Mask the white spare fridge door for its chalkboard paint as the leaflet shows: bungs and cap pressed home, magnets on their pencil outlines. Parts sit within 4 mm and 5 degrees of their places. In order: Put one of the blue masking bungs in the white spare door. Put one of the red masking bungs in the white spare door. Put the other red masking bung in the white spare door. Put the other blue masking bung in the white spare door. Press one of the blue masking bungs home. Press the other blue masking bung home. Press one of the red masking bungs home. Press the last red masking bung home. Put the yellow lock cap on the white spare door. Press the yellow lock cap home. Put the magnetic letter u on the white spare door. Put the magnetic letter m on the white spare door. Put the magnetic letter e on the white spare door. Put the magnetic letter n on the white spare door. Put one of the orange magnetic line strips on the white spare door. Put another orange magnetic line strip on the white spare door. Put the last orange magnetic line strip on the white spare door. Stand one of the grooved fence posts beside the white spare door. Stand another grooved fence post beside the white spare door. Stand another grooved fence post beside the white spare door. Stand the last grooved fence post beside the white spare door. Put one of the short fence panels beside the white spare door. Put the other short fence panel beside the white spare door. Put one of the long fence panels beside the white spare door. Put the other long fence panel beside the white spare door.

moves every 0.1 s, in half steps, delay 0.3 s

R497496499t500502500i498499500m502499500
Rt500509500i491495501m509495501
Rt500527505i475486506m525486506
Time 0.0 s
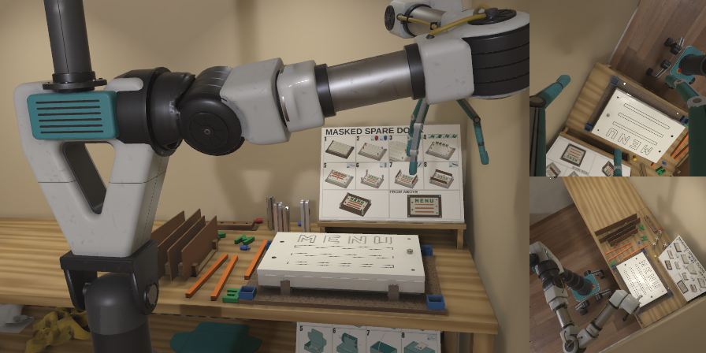C514 R585562510500600500403500523175t500404700i583548700m417548700e572505420

Rt500536506i469482506m531482506
Rt500536504i469482504m531482504
Rt500526500i469482501m531482501
Rt500518498i469482498m531482498
Rt500514496i470483495m530483495
Rt500513495i475485494m525485494
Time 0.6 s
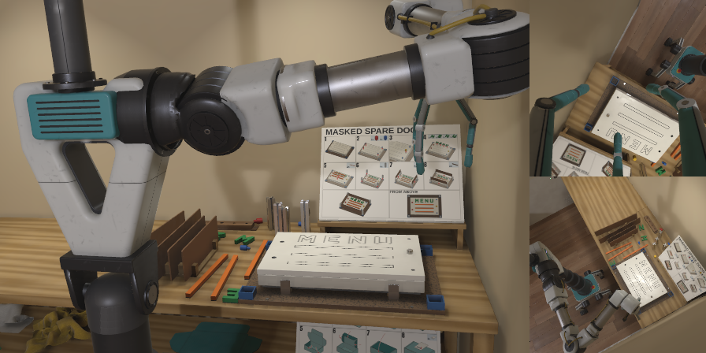C514 R585562510500600500403500523103t500443705i550529706m450529706e572505420

hold
hold
hold
Ri499500500m501500500
hold
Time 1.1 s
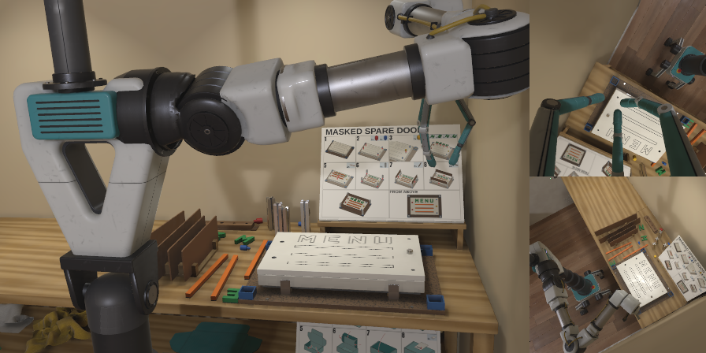C514 R585562510500600500403500523019t500469699i507504700m493504700e572505420

R496496500
R493494499
hold
hold
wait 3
R496504502
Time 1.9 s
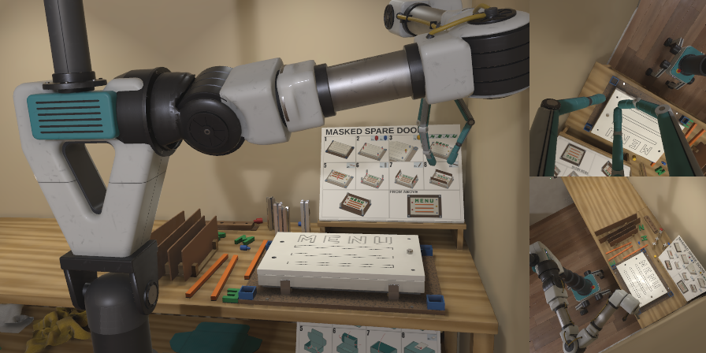C514 R585561510500600500403500523017t500469699i506503700m494503700e572505420

R494516507502498504500e503518503
R491536515503498507500e507538506
R487554525505496511500e510550518
R481572536505494513500e512562523
R471586549506490515500
R455598564506486515500e511584547
R438606580507480517500e507588564
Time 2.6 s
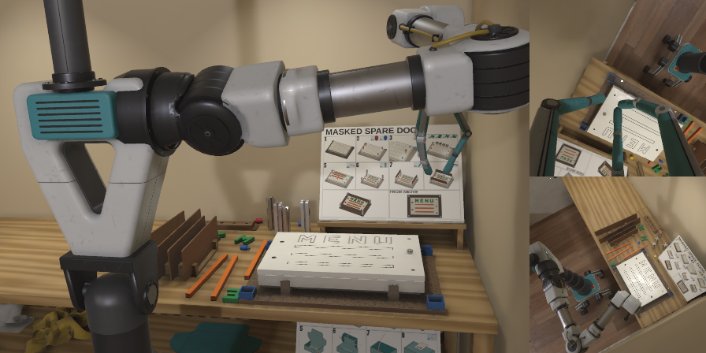C514 R584568513495600502402495521017t500469699i506503700m494503700e573510422

R419608597509476516500e502588577
R400606613510470513500e496586595
R379600625508466510500e489580609
R361588634509460505500e482568627
R347574638510456502500e473554637
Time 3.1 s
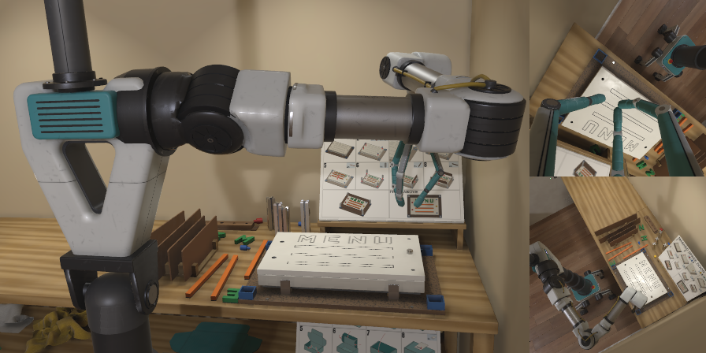C514 R571591530482598505402482508017t500469699i506503700m494503700e575529433

R339560637511452495500e465536643
R334544632511450491500e456518644
R337528623514450486500e450498645
R344516613514450481500e443486639
R357506599515450479500e442470626
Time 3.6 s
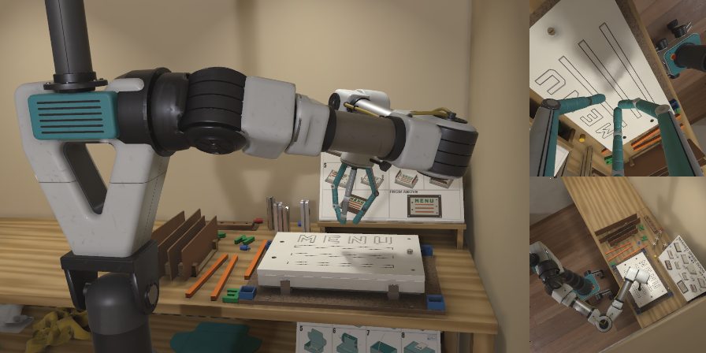C514 R540609559478597504405480475017t500469699i506503700m494503700e570543462

R372498588515452474500e441458614
R391490576515456474500e442454600
R408486565513462475500e443456587
R427486553511468476500e451456568
R443486541510474478500e458460555
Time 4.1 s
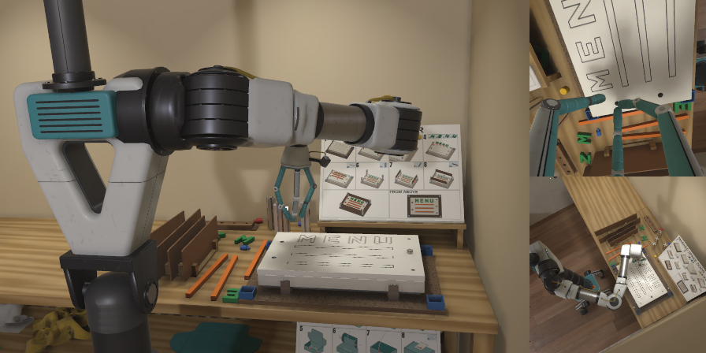C514 R510612583491599507420497440017t500469699i506503700m494503700e557540493

R459488530508480484500e467466540
R472488521506486489500e478480525
Re488488514
hold
hold
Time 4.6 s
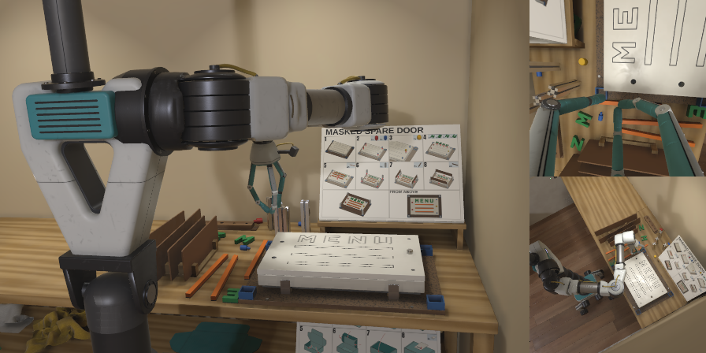C514 R496610595506599515436515424017t500469699i506503700m494503700e545529510

hold
hold
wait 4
R486510508501496497500
R472524521501490497500
R453542537500484496500
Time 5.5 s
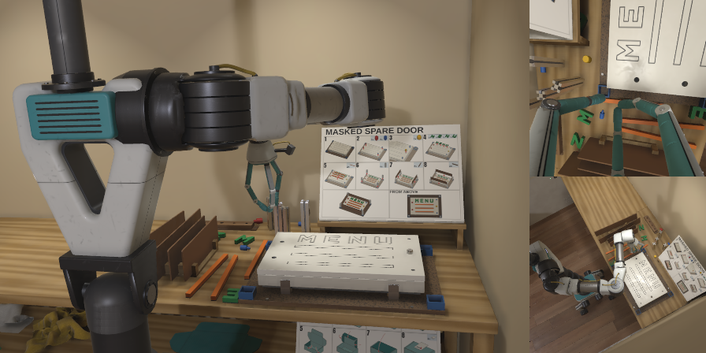C514 R496609595506599515437516424017t500469699i506503700m494503700e545529510

R441554551502480495500
R433564558502478495500
R430566562502476495500
R432568559502476495500
R436570555504478494500
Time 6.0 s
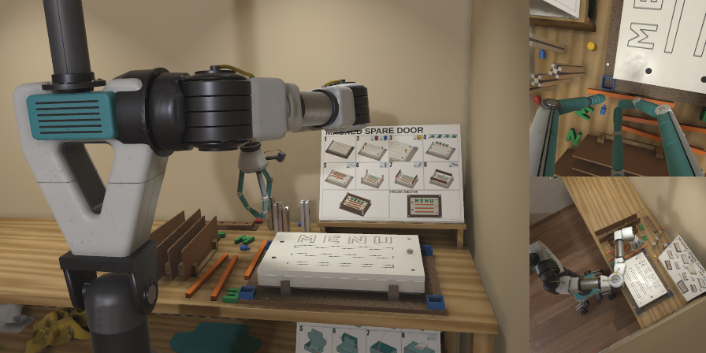C514 R487619604507598516447518417017t500469699i506503700m494503700e535534518

R448574541504482494500
R463574531503488497500e439538519
R478566516
R490552506502496499500
R494530500
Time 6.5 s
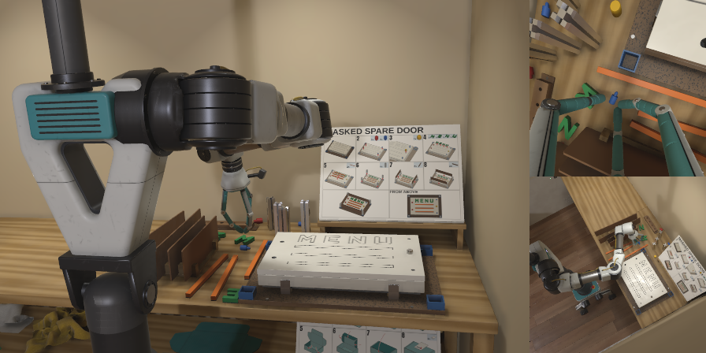C514 R475633615508598518460520411017t500469699i506503700m494503700e520541526

R497512499
hold
hold
hold
R498512496502496499500
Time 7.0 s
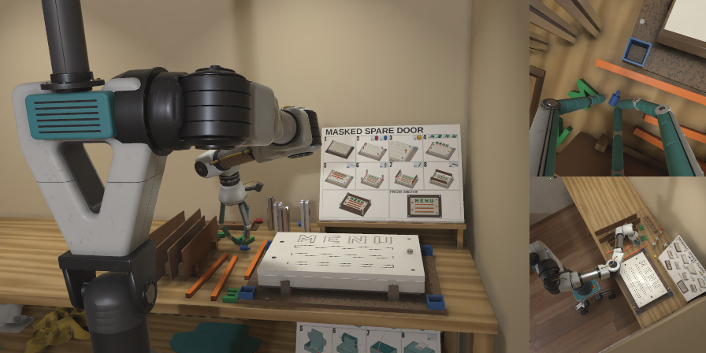C514 R473642617508598519462521410017t500469699i506503700m494503700e514546527

R498526496502492499500
R498534496
R498526501500496500500
R499514503
hold
R497500499
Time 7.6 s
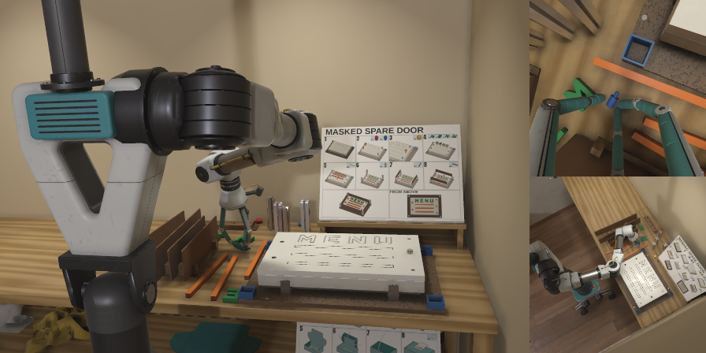C514 R474647616508598520465521409017t500469699i506503700m494503700e513549526

hold
Ri499499499m501499499
Rt500502500i497498500m503498500
Rt500504500i496498500m504498500
Rt500504500
Rt500504500
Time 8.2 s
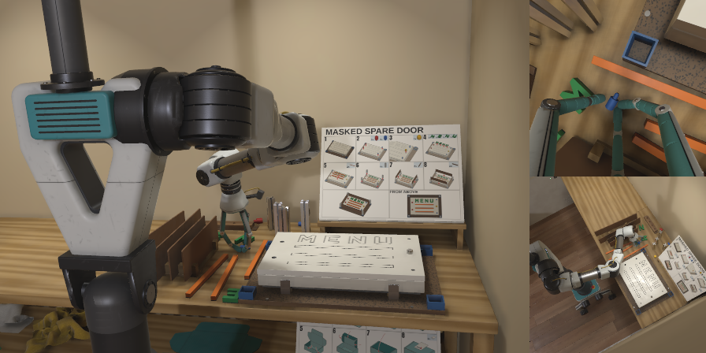C514 R474648617508598520465521409017t500469699i506503699m494503699e512549526

Rt500504500
Rt500504500
Rt500499500i497500499
Rt500503499i492497497m508496497
Rt500508497i487493494m513493494
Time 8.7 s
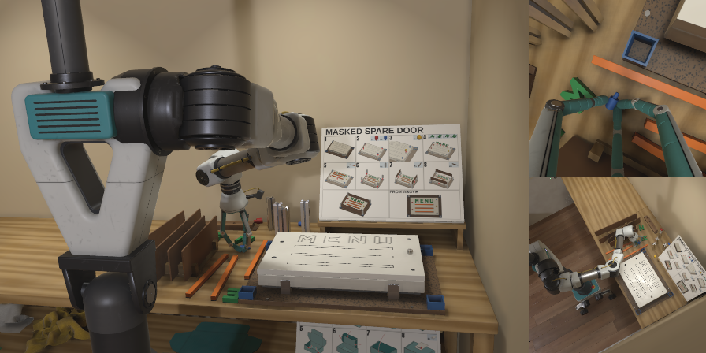C514 R473648617508598520465521409011t500475699i505502700m495502700e512549526

Rt500511497i484492493m516492493
hold
hold
hold
hold
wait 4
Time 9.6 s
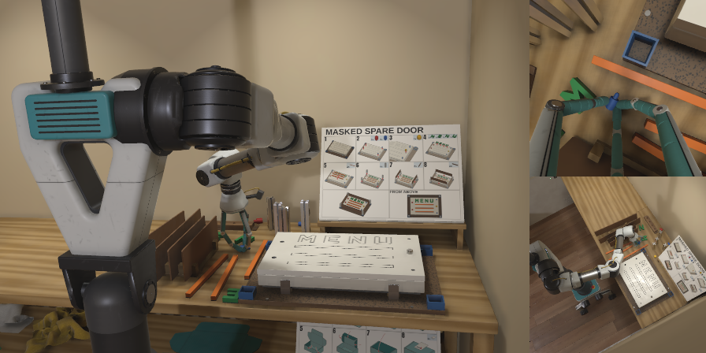C514 R473648617508598520465521409008t500477698i504501700m496501700e512549526

R499494498
R499476498
R501450497
R510422494
R523408488498502501500e546446491
R545410479
R564424471497504503500t500506498i484494493m516494493
R586446462495506504500t500503500
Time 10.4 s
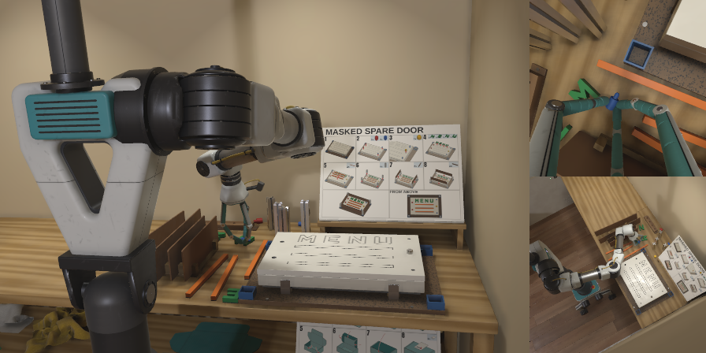C514 R475638616508598520465521409006t500481697i504499699m496499699e518543526

R602464455493506503500t500495503i498505500m502505500
R614476450493506503500t500497504i498505501
R617484449493508503500t500499502
R619488448493508503500t500504501e572484444
R619490448493508503500t500506500
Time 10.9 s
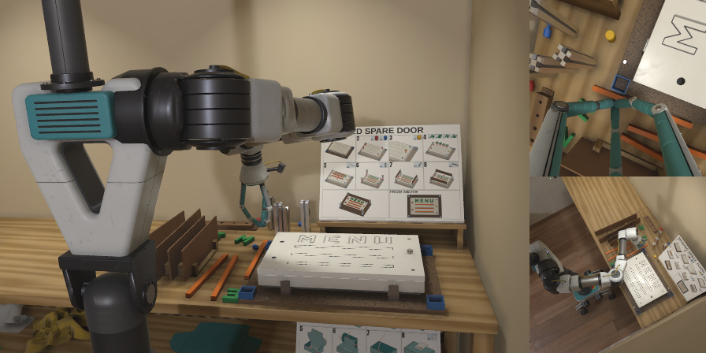C514 R492627609506598517462518409005t500484698i505499699m496499699e531537520

R619490448493508503500t500505500
R619490448493506503500t500506500
R619490448493506503500t500505500
R619490448493508503500t500505500e548488443
R620488450494508502500t500506500e544486445
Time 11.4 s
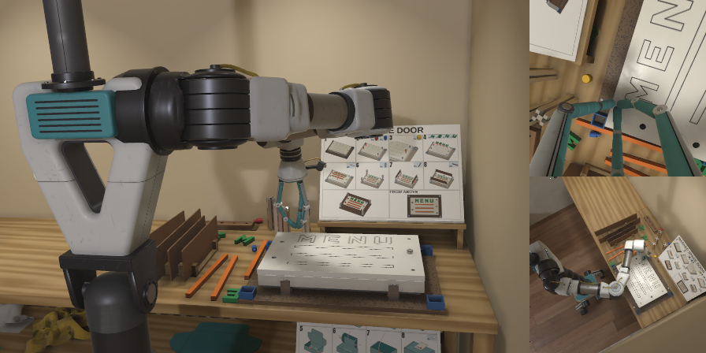C514 R521624596504599511456512411001t500490700i505502701m495502700e550533504

R620488450494508502500t500505498i492496497m507497498e540486444
R620488450494508502500t500505497i491495496m508495497
R619490448493508503500t500505498
R619490448492506501500
R614490450492506501500
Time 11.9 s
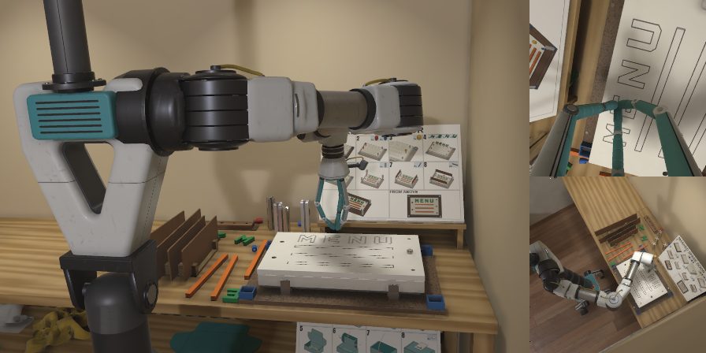C514 R548623585502600507450507413000t500494700i505502701m495503700e560531491

R599494456494506500500t500505498
R580500464496506502500e509496485
R556514474i493496497
R536526483497502499500
R517536489
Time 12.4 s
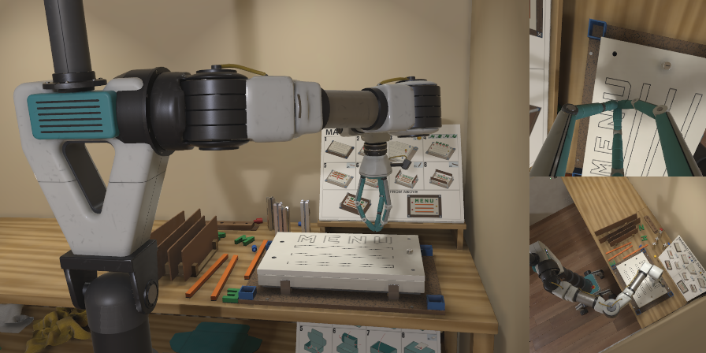C514 R570622576500600502447501415000t500494700i505502700m495502700e564530484

R504534494m507496497
R499522498
hold
hold
hold
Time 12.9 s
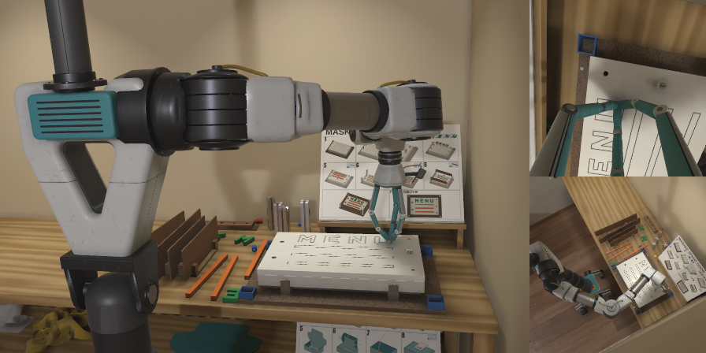C514 R577628573500600500445500416000t500494700i505502700m495502700e564531484

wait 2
R493474499
R488454503502502499500
R478444509502504499500i494496497m506496497
R463452515504508498500
R441470529504512498500
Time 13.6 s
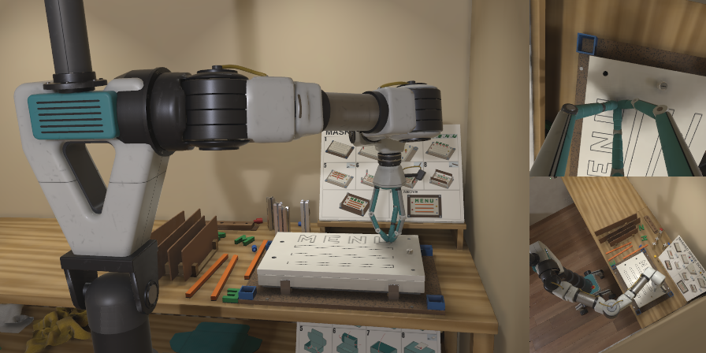C514 R576626573500600500445500416000t500494700i505502700m495502700e565531483

R419486540506516500500
R400500551508518499500e478504542
R390506557510520498500
R384508560510522498500
R380508561510522498500
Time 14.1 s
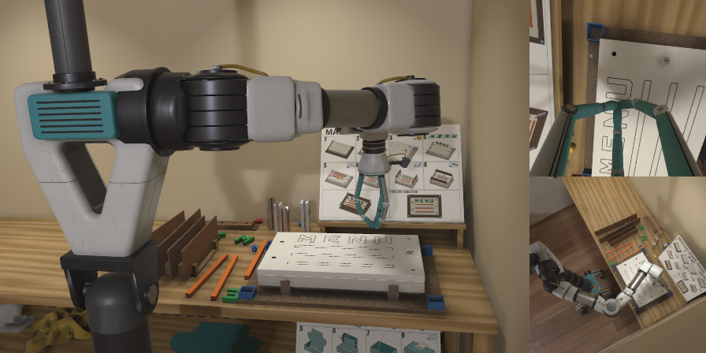C514 R566620579501600503439503421000t500494700i505502700m495502700e564530485

R382508560510524498500
R382508560510522498500e455516558
R382508560513522499500e453512559
R382510560513522499500
R383508562513522499500
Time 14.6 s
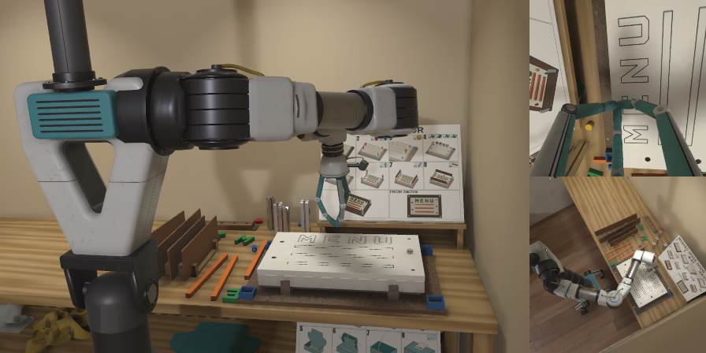C514 R541623593504599510427510433000t500494700i505502700m495502700e557532496

R383508562511522500500
R380508561512522502500
R382510560512522502500e425518560
R382508560513522501500i494496497
R384510560513522501500
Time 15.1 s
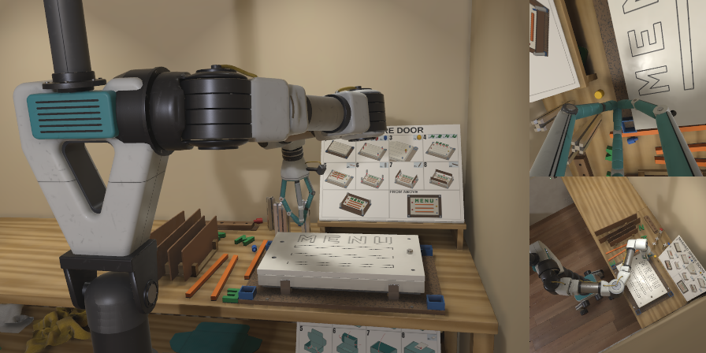C514 R516625608507598517417515447000t500494700i505502700m495502700e545535509

R393512556512520502500
R404516549509518501500
R425528538509514501500
R444540528507510501500m505496497
R467550514504506500500
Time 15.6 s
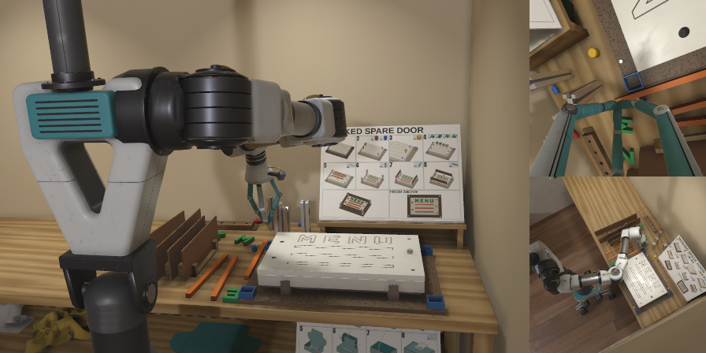C514 R492628621509597524409518463000t500494700i505502700m495502700e527540522

R483548507
R492532501
hold
hold
hold
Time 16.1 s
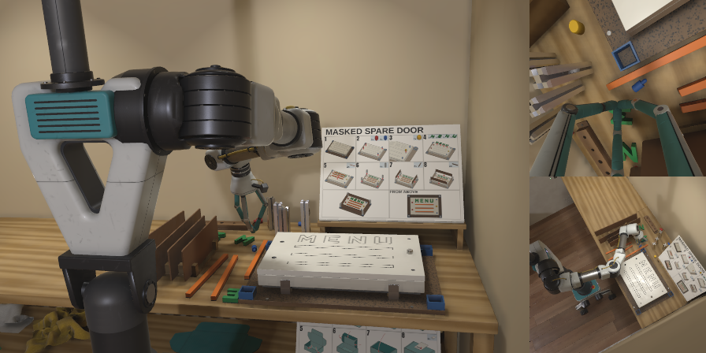C514 R483637627511596526407519469000t500494700i505502700m495502699e514546526

Rt500499500i505502499m497501500
Ri504502499m498501500
Ri507504501
Ri508505502
Rt500501500i508505502
Ri507504502
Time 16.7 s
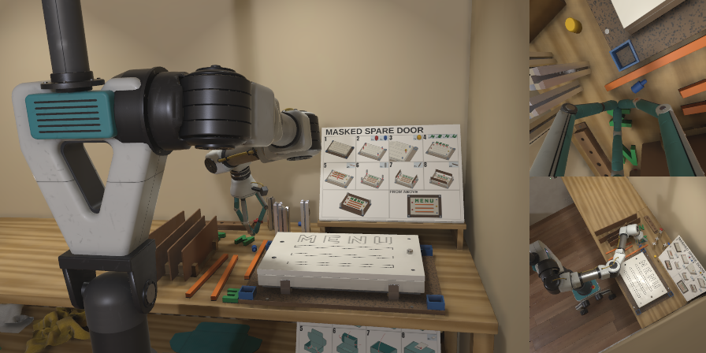C514 R482638627511596527407519469003t500493700i508503699m493503699e514547526

Ri506504501m501500500
Ri505504501
Ri505504500
Ri505503500
Ri505503500
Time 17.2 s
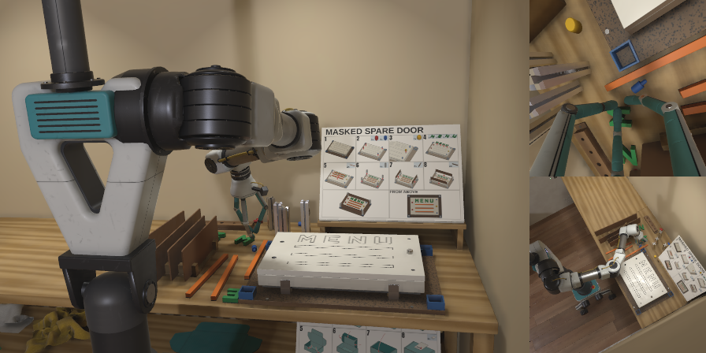C514 R482638627511596527407519469011t500493700i519510702m493503699e514547526

Ri505503500
Ri505503500
Ri505503500
Ri505503500
Ri505503500
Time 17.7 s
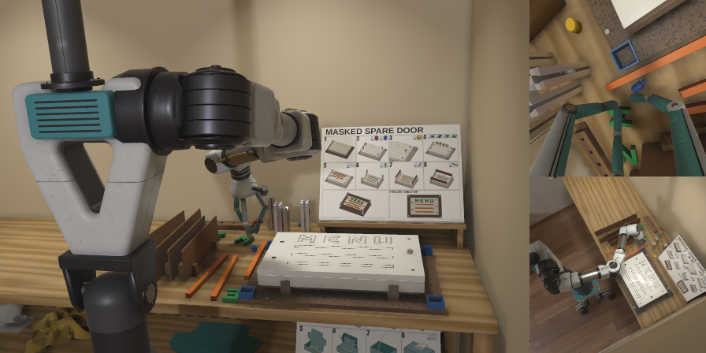C514 R482638627511596527407519469017t500493700i526515702m494504700e514547526

Ri505503500
Ri505503500
Ri505503500
Ri505503500
Ri505503499
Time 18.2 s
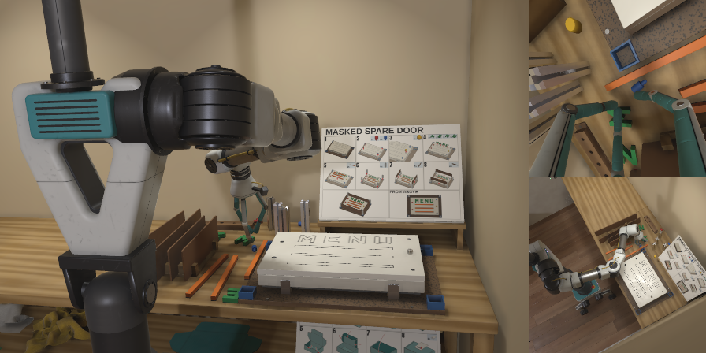C514 R482638627511596527407519469023t500493700i534520702m494504700e514547526

Ri504503499
Ri505503499
Ri505503499
Ri505503499
Ri505503499
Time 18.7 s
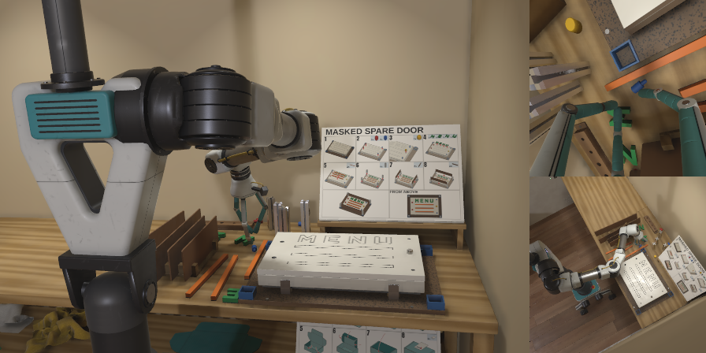C514 R482638627511596527407519469029t500493700i541524701m494504700e514547526

Ri506503499
hold
hold
hold
hold
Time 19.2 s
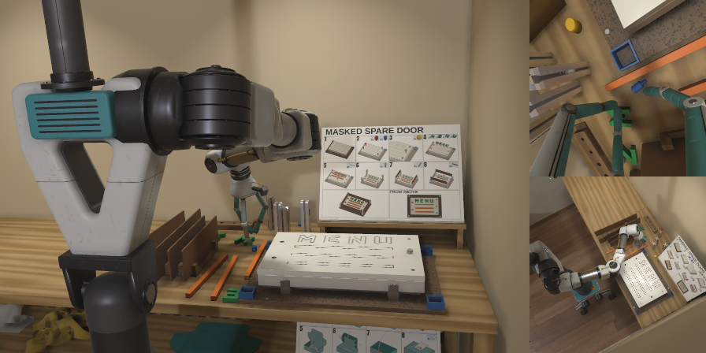C514 R482638627511596527407519469035t500493700i549529700m494504700e514547526

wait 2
R497500499
R499510498
R498520496502502499500e492508501
R498526496
R497524497
R497516497500500500500
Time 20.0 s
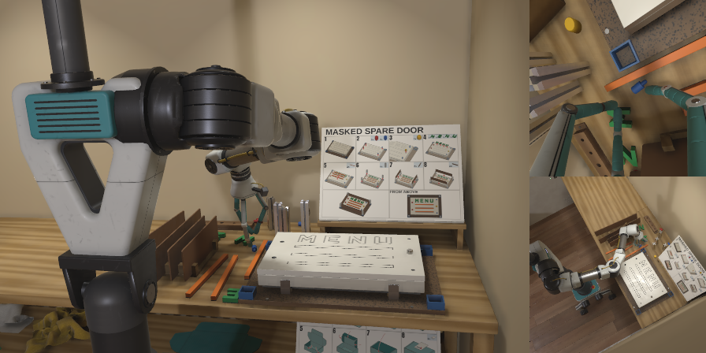C514 R483639627511596527407519469036t500493700i552530699m494504700e513547526

hold
R502500499
R505498502
R504498509
R500496515
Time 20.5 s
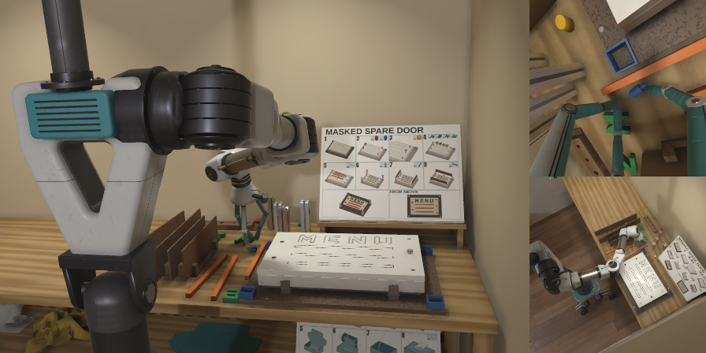C514 R483644627511596527407519470036t500493700i552530699m494504700e512549526

R497496519
R498496520
R495496519
R497496519
R496496512
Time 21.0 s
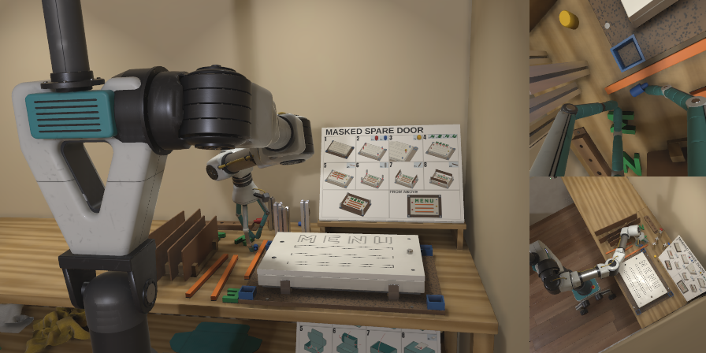C514 R483644630511596527407519470036t500493700i552530699m494504700e510549527

hold
R497488497
R498478494
R498470494
R498470496
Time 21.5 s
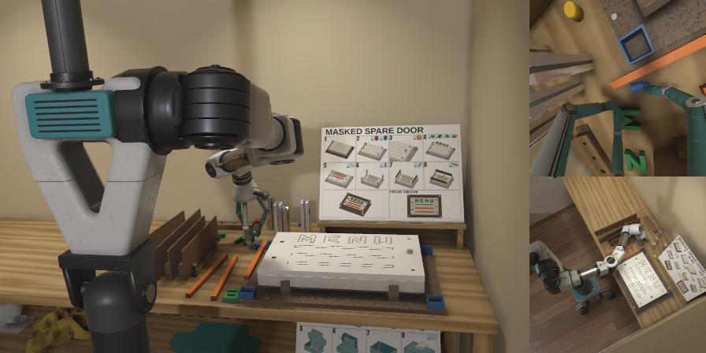C514 R483644633511596527407519470036t500493700i552530699m494504700e504549529

R498480496
hold
hold
hold
R500484496502510499500
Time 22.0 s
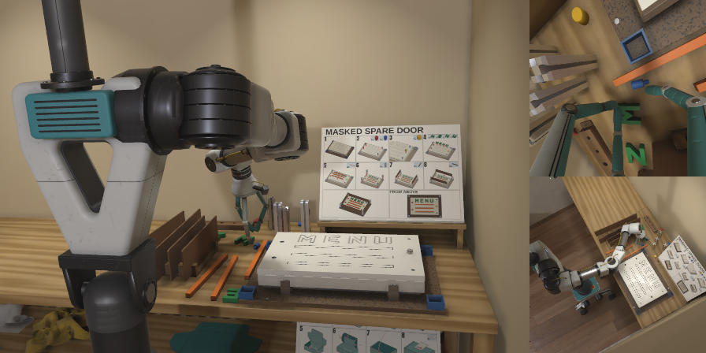C514 R483639632511596527407519470036t500493700i552530699m494504700e507547529

R504472494501522497500
R509470490504540494500
R510478487506556493500e482492508
R513486484510570492500
R516488482513576490500
R518488481517578489500
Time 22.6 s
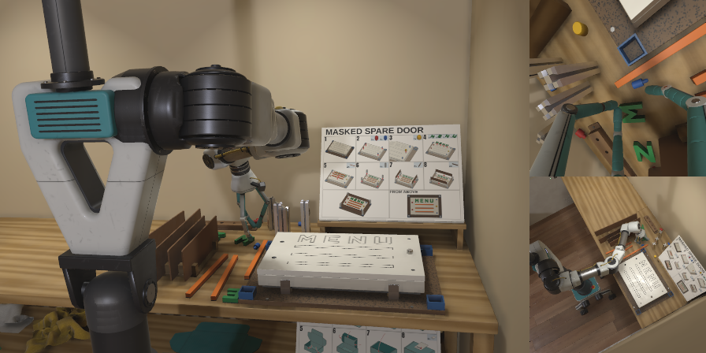C514 R485635631517595526403521485036t500493700i552530699m494504700e507546529

R518488481521578489500
R516488482527578487500
R518488481530578488500
R516490482533576486500e458514504
R518490481535572485500
